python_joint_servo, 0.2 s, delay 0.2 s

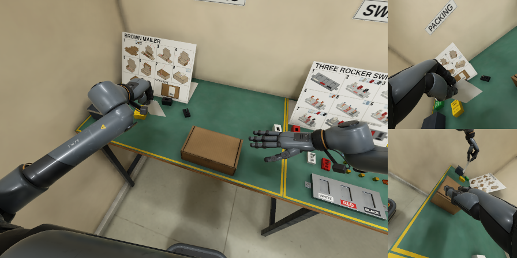R joints 79 82 -123 102 -4 30 64, 485 -222 954, 2 14 -99, 26 96 14, 45, tips 71 87 86, 33 143 96, 6 154 101, -22 147 93. L joints 5 53 -20 122 16 -54 42, 588 270 1050, 33 1 -95, -94 9 -32, 0, tips 17 -41 123, 24 -53 125, 6 -53 124, -13 -42 57. Torso joints 766. Base. Head 10 52. Camera 124 13 1514, 61 11 -79, 17 -98 0
right.servo_j([1.378, 1.423, -2.142, 1.777, -0.066, 0.523, 1.113])
right.gripper.move(0.045)
right.move_thumb(0.071, 0.087, 0.086)
right.move_index(0.033, 0.143, 0.096)
right.move_middle(0.006, 0.154, 0.101)
right.move_ring(-0.022, 0.147, 0.093)
left.servo_j([0.090, 0.926, -0.349, 2.128, 0.280, -0.949, 0.731])
left.gripper.move(0.000)
left.move_thumb(0.017, -0.041, 0.123)
left.move_index(0.024, -0.053, 0.125)
left.move_middle(0.006, -0.053, 0.124)
left.move_ring(-0.013, -0.042, 0.057)
torso.move(0.766)
base.move(0.000, 0.000, 0.000)
head.move(0.175, 0.907)

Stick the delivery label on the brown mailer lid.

right.servo_j([1.378, 1.424, -2.142, 1.778, -0.066, 0.522, 1.112])
right.gripper.move(0.046)
right.move_thumb(0.071, 0.088, 0.086)
right.move_index(0.034, 0.146, 0.093)
right.move_middle(0.006, 0.157, 0.097)
left.servo_j([0.103, 0.690, -0.549, 2.135, -0.162, -0.968, 0.854])
left.move_thumb(0.018, -0.049, 0.120)
left.move_index(0.023, -0.046, 0.121)
left.move_middle(0.006, -0.049, 0.121)
left.move_ring(-0.013, -0.041, 0.057)
